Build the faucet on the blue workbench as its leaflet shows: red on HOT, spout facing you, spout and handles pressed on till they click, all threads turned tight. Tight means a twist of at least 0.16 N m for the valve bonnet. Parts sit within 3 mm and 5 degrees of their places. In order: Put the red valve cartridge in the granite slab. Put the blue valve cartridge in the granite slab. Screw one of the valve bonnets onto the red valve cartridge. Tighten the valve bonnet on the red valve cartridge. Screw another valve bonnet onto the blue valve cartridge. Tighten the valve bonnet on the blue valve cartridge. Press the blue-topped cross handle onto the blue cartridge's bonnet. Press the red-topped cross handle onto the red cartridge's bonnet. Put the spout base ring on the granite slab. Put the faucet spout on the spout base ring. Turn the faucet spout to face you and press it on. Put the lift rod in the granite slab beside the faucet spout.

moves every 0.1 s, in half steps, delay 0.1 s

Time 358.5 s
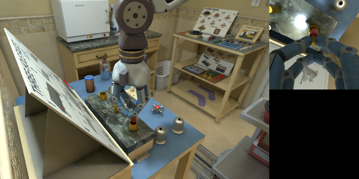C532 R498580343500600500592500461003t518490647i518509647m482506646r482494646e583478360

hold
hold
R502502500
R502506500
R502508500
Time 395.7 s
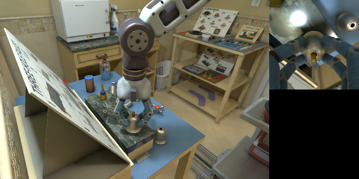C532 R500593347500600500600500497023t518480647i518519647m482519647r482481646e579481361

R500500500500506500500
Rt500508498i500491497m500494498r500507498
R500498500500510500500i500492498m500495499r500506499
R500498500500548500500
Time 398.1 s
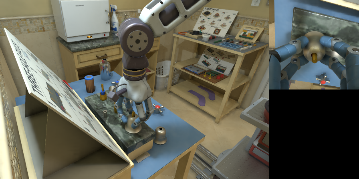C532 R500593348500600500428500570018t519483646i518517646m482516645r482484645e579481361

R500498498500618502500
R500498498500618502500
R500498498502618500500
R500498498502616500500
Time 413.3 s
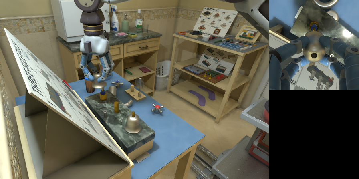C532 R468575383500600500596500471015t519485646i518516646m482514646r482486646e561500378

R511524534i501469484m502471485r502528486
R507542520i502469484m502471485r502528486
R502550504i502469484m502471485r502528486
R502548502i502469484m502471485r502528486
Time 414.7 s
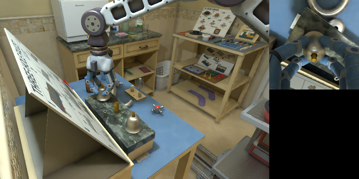C532 R469592388500600500596500471015t519485646i518516646m482514646r482486646e560502380

R500504500500568500500t498517493i502475488m502476489r502523490
R500504500500604500500t498516493i502477489m502478490r502521491
R500504500500618500500t498515494i502478490m502479491r502520492
R500504500500618500500i502479491m502480491r502519492
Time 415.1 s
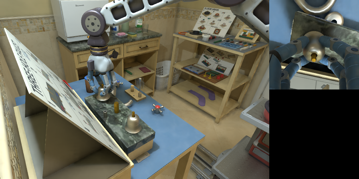C532 R469592388499600500576500435015t519484646i518516646m482515646r482486646e560502380

R500504500500618500500t499514494i502480491m502481491r502518492
R500504500500618498500i502480492m502481492r502518493
R502504500500620498500i502481492m502481492r502518493
R502504500500620500500i502481492m502482492r502517493
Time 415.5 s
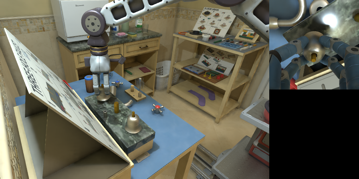C532 R469592388500600500504500400016t519484646i518516646m482515646r482485646e560502380

R502504500500618500500i502481492m502482492r502517493
R502504498500618500500i502481492m502482492r502517493
R500504498500618500500i502481492m502482492r502517493
R500504498500618500500i502481492m502482492r502517493
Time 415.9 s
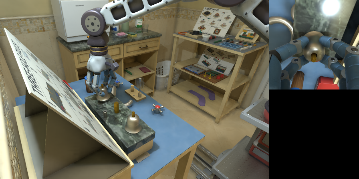C532 R469592388500600500428500430016t519484646i518516646m482515646r482485646e560502380

R500504498500618500500t499514494i502481492m502482492r502517493
R500504498500620500500i502481492m502482492r502517493
R500504498500620500500i502481492m502482492r502517493
R500502498500618500500i502481492m502482492r502517493
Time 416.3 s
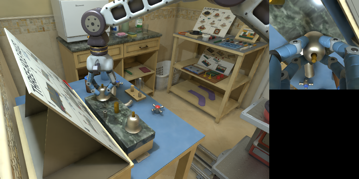C532 R469592388500600500400500507016t519484646i518516646m482515646r482485646e560502381

R500502498500618500500i502481492m502482492r502517493
R500502498500618500500i502481492m502482492r502517493
R500502498500618500500i502481492m502482492r502517493
R500502498502618500500i502481492m502482492r502517493
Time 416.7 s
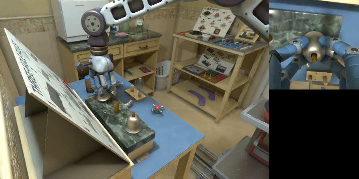C532 R469592388500600500438500578016t519484646i518516646m482515646r482485646e560502381

R500502498502620500500i502481492m502482492r502517493
R500502498500618500500i502481492m502482492r502517493
R498502498500618500500i502481492m502482492r503517493
R498502500500618500500i502481492m502482492r503517493
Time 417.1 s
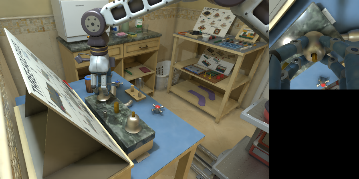C532 R469592388500600500517500599016t519484646i518516646m482515646r482485646e560502380

R500502500502618500500i503481492m503482492r503517493
R500502500502618500500i503481492m503481492r503516493
R500502500502616500500i503481492m503482492r503516493
R500502500500592500500i503481492m503482492r503516493
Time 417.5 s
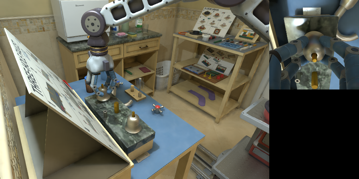C532 R469592388500600500585500553016t519484646i518516646m482515646r482486646e560503380

R500502500500548500500i503481492m503482492r503516493
Ri503481492m503482492r503516493
Ri503481492m503482492r503516493
Ri503481492m503482492r503516493
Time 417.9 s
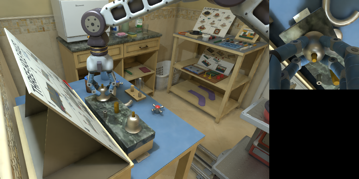C532 R469592388500600500599500514016t519484646i518516646m482515646r482486646e559503380

Rt499507497i501490496m501490496r501508497
R500502500500498500500t500499500i500499500m500499500r500501500
Ri500501500m500501500r500499500
R500502500500496500500
Rt500499500m500501500
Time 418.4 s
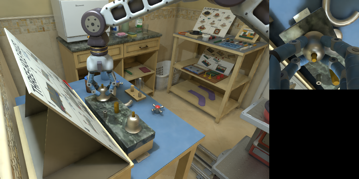C532 R469592388500600500599500515019t519483646i518518647m482517646r482484646e560502380

Ri500501500m500501500r500499500
R500502500500498500500t500495500i500505500m500505500r500495500
R500502500500494500500t499491500i500509500m500510500r500490500
R500500500500470500500i500508500m500508500r500490500
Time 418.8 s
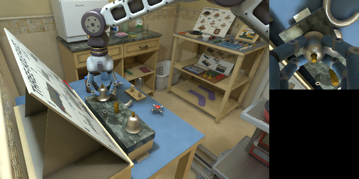C532 R469593388500600500599500517026t519479646i518521646m482520646r482481646e559503380

R500500500500428500500t500497500i500504500m500504500r500495500
R500500500500396500500
R500500500498384500500i500499500
R500498500498384500500
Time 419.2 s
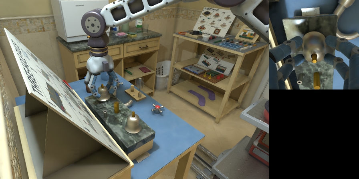C532 R469593388500600500576500565037t519474646i518527647m482526646r482473646e560503380

R500500500500384500500
R500500500500384500500
R500500500500384500500
R500500500500384500500
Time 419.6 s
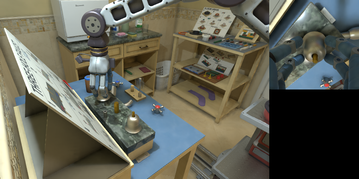C532 R469593388500600500503500600036t519474646i518526646m482526646r482473646e560502380

R500500500500382500500
R500500500498382498500
R500500500498384498500
R498500500500384500500
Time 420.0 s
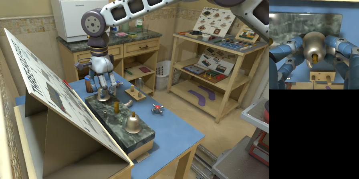C532 R469593388500600500428500569036t519474646i518526646m482526646r482473646e559503380

R500500500500384500500
R500500500500384500500
R500500500498384500500
R500500500498382500500
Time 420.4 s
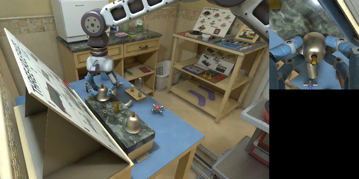C532 R469593388500600500400500494036t519474646i518526646m482526646r482473646e559503380

R500500500500382500500
R500500500500384500500
R500500500500384500500
R500500500500384500500
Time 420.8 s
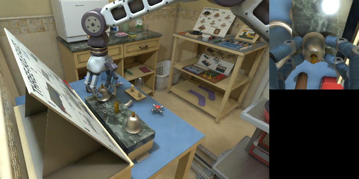C532 R469593388500600500438500422036t519474646i518526646m482526646r482473646e560502380

R500500500500384500500
R500500500500384498500
R500500500500382498500
R500500500500382500500
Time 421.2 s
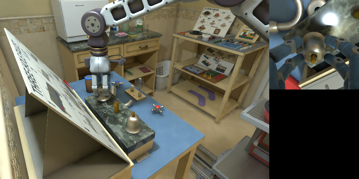C532 R469593388500600500516500401036t519474646i518526646m482526646r482473646e559503380

R500500500498384500500
R500500500498384500500
R500500500500384500500
R500500500500408500500
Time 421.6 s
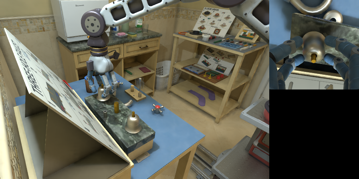C532 R469593388500600499584500446036t519474646i518526646m482526646r482473646e559503381

R500500500500452500500
hold
R500500500
hold
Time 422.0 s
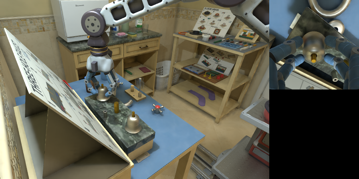C532 R469593388500600500597500474036t519474646i518526646m482526646r482473646e559503380

hold
Rt500501500i500498500m500499500r500501500
R500500500500502500500t500505500i500495500m500495500r500505500
R500500500500504500500t500508500i500492500m500492500r500508500
Rt500510500m500490500r500510500
R500500500500504500500t500504500i500495500m500495500r500504500
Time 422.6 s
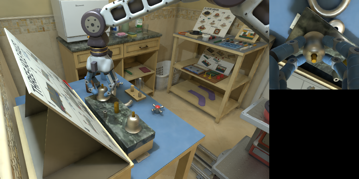C532 R469593388500600500596500472024t519480646i518520647m482520647r482479646e559503380

R500500500500506500500t500499500i500495500m500495500r500505500
Rt500503499i500496499m500496499r500503499
R500500500500510500500t500507498i500492497m500492497r500508498
R500500500500548500500t500510497i500490496m500489496r500510496
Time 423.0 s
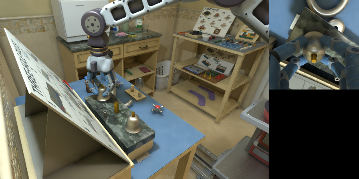C532 R469593388500600500595500469020t519482647i518518647m482517647r482483647e559503380

R500500500500590500500t500507498i500492497m500492497r500508497
R500500500500612500500
R500500500500616500500t499507498i500491497m500491497r500508497
R500500500502616500500t499508497i500490496m500489496r500510496
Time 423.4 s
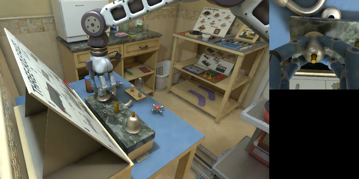C532 R469593388500600500559500420017t519483646i518517646m482516646r482484646e559503381

R500498500502616500500t499509496i500488495m500488495r500511495
R500498500500618500500
R500498500500618500500i500489496r500511496
R500498500500616500500
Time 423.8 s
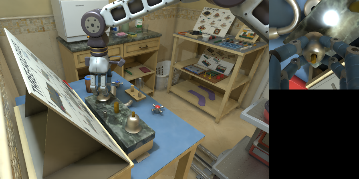C532 R469593388500600500480500402017t519484646i518516646m482516646r482484646e559503380

R500498498500616500500
R502498500500618500500
R502498500500618500500
R500498500502616500500
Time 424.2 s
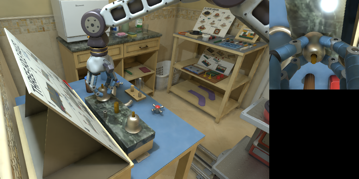C532 R469593388500600500414500449017t519484646i518516646m482516646r482484646e559503381

R500498498502616500500
R500498498500616500500
R500498498500618500500
R500498498500618500500
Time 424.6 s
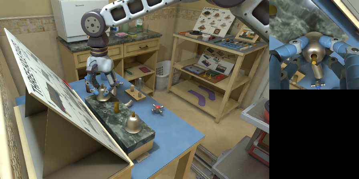C532 R469593388500600500404500528017t519484646i518516646m482516646r482484646e559503381

R500498498502616500500
R500498498502616502500
R500498498500618502500
R500496498500618500500
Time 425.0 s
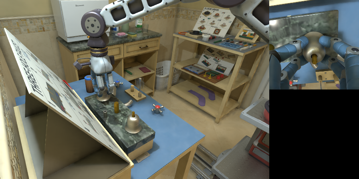C532 R469593388500600500457500590017t518484646i518516646m482516646r482484646e559503380

R500496500500616500500
R500498500502616500500
R500496500500618500500
R500496498500618500500
